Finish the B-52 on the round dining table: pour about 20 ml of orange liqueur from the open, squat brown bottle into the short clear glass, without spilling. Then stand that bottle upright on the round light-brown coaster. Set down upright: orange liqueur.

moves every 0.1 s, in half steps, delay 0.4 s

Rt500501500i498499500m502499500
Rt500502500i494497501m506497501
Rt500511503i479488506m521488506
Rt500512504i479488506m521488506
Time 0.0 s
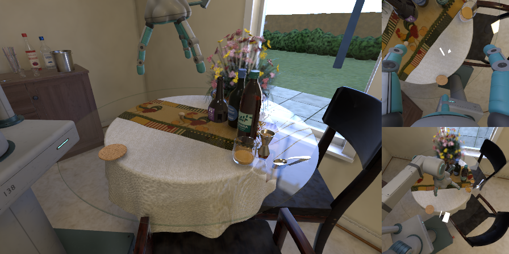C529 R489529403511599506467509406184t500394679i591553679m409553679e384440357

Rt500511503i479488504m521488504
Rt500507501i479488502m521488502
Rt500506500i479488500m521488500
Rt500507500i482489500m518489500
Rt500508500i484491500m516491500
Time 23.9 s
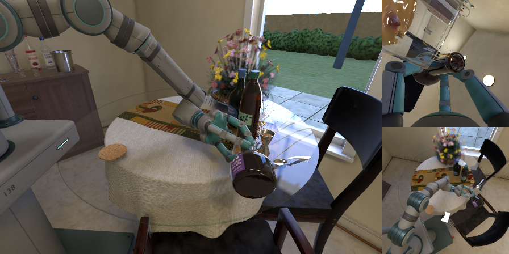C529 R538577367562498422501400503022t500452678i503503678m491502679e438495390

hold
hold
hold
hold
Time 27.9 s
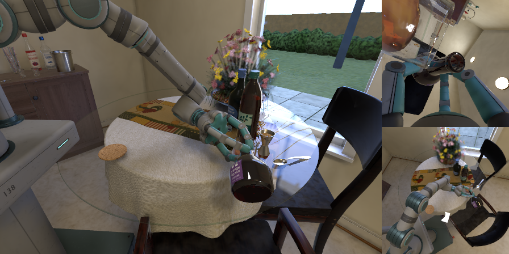C529 R538580367562507422499401490022t500452678i503503678m491502679e437492388

R500490500485500502500
R501488502482500502500
R499488503482500502500
R498492501487500501500
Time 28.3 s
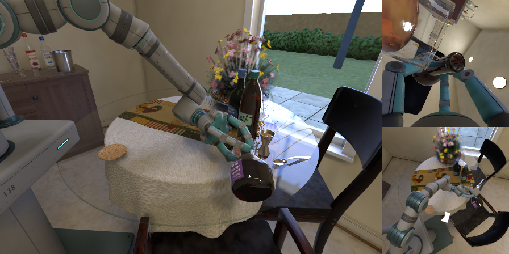C529 R538579367562505422499400493022t500452678i503503678m491502679e437493389

hold
hold
hold
hold
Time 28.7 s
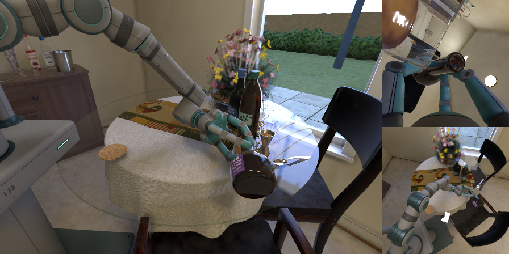C529 R538577367562499422501400502022t500452678i503503678m491502679e438495390

hold
hold
hold
hold
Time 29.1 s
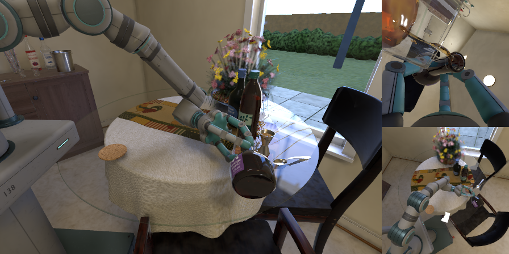C529 R538577367562498422500400503022t500452678i503503678m491502679e438495390

hold
hold
hold
hold
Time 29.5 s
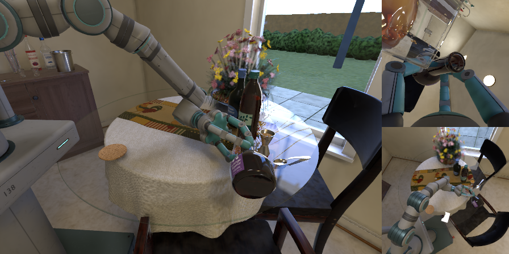C529 R538577367562498422500400503022t500452678i503503678m491502679e438495390

R500494500493500500500
R500492500491498501500
R500494500491498501500
hold
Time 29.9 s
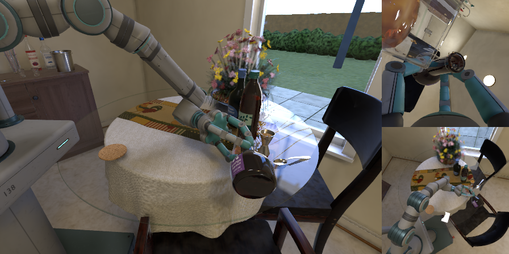C529 R538577367562498422500400503022t500452678i503503678m491502679e438495390

R500498500
hold
hold
hold
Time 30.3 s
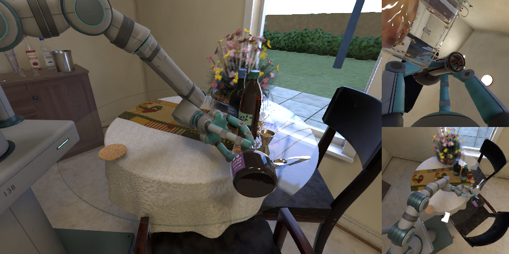C529 R538577367563496422501400505022t500452678i503503678m491502679e438495390

hold
hold
R499500498504500500500
R499504498511500498500
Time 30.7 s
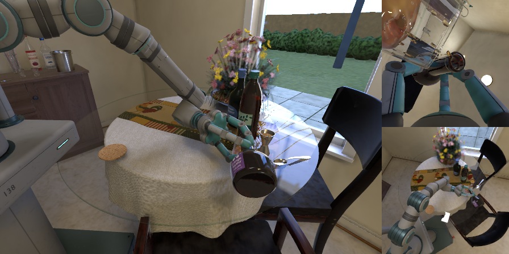C529 R538577367563496422501400505022t500452678i503503678m491502679e438496390

R501506497512500497500
R499506498512502500500
R499502498507502500500
R500496500500500500500
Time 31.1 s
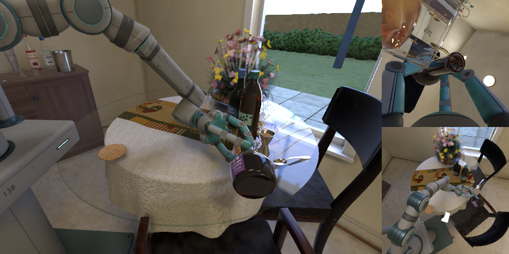C529 R538578367563499422500400501022t500452678i503503678m491502679e438495390

hold
hold
hold
hold
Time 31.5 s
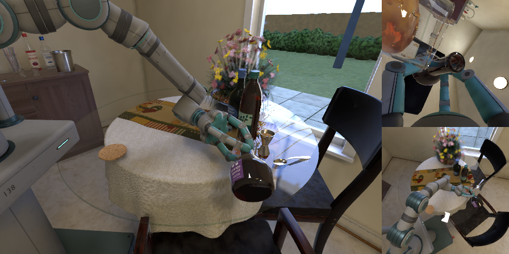C529 R538580367562507422499400491022t500452678i503503678m491502679e437492388

hold
hold
R496492500500500500500
R489484502506502499500
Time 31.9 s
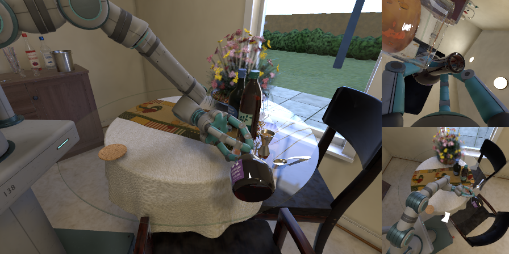C529 R538580367562506422499400491022t500452678i503503678m491502679e437492388

R479474504517504497500
R468466505526506496500
R462462507530508496500
R459462506530508496500
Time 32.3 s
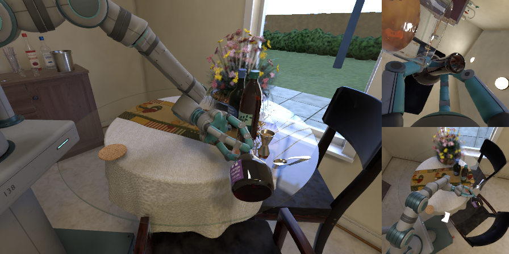C529 R537579367562508422499401489022t500452678i503503678m491502679e437491388

R456464508530508496500
R453464512532510495500
R451466516531510493500
R447466516531508493500
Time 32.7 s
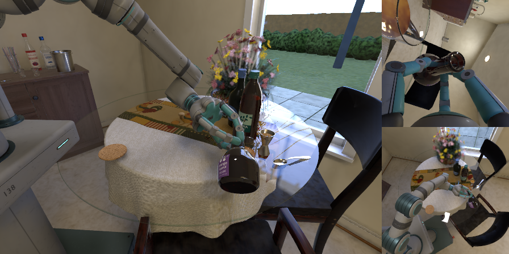C529 R530573368560524423495406467022t500452678i503503678m491502679e431479385

R441468518531508493500
R437468520532508492500
R430472524532508492500
R421474528532510492500
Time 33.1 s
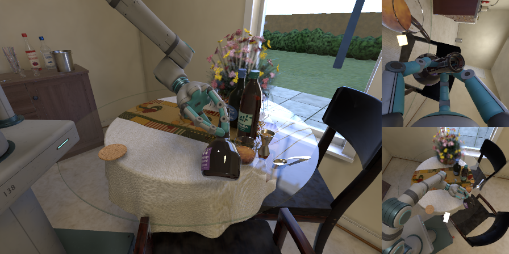C529 R519567371557541428488418444022t500452678i503503678m491502679e420464379

R410480529530510491500
R403486529528508492500
R400492529526508493500
R400496529522508494500
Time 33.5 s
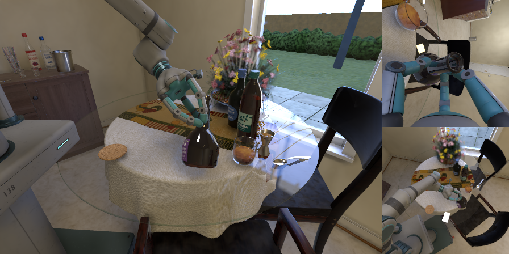C529 R504561376556555438479437425022t500452678i503503678m491502679e406452372

R398502530519508493500
R397506528517506494500
R399508527516506495500
R399512527514508496500
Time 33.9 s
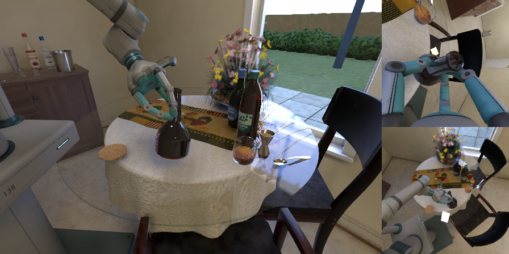C529 R482560383557564448471456415021t500452678i503503678m491502679e390444364

R398514525514508496500
R400512524516506495500
R400510524519506493500
R401508526521508492500
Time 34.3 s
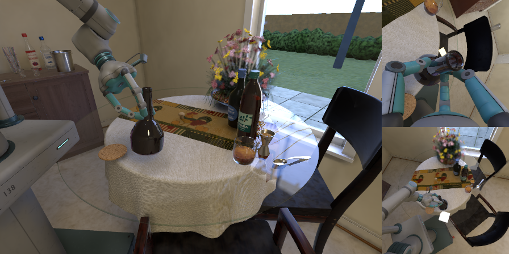C529 R460562389558567454465470411021t500452678i504503678m491502679e378441358

R413504523519508493500
R431500517518508491500
R455496511515506493500
R475494509510504496500
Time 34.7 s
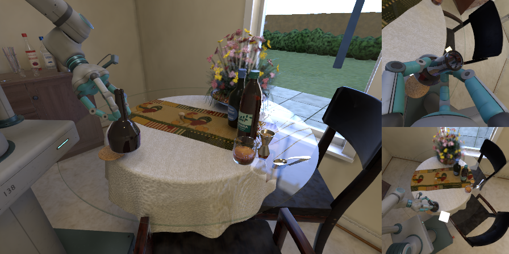C529 R438565394560570461460484410021t500452678i504503678m491502679e372440353

R489496505
R497496502
R498496501504500500500
hold
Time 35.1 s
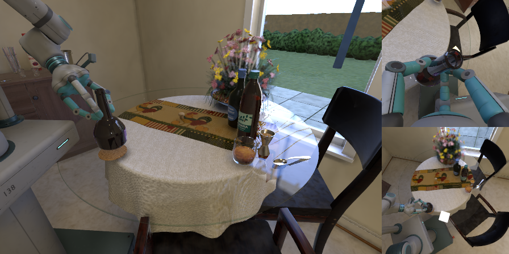C529 R425566397562571467456497410021t500452678i504503678m491503679e369440349

hold
R501494502503500498500
hold
hold
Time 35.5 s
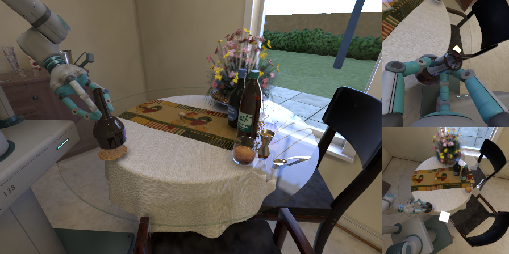C529 R424566397562571468455499411021t500452678i504503678m491503679e368440348

hold
hold
hold
hold
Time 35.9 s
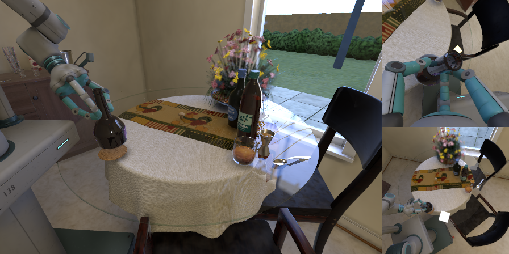C529 R424566398563571468455500411021t500452678i504503678m491503679e368440347

hold
hold
R498496501
R498504501
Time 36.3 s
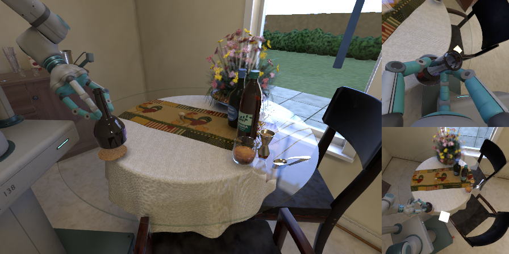C529 R424566398563571468455500411021t500452678i504503678m491503679e368440347

R498512501
R498516501500500500500
R498510501
hold
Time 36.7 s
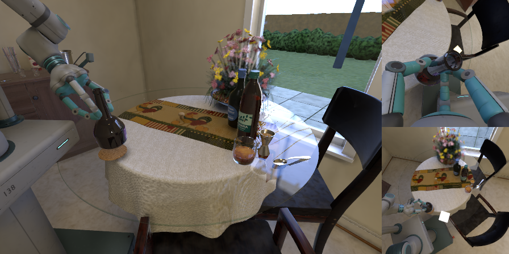C529 R424566398563571468455500411021t500452678i504503678m491503679e368440347

R498496501
hold
hold
hold
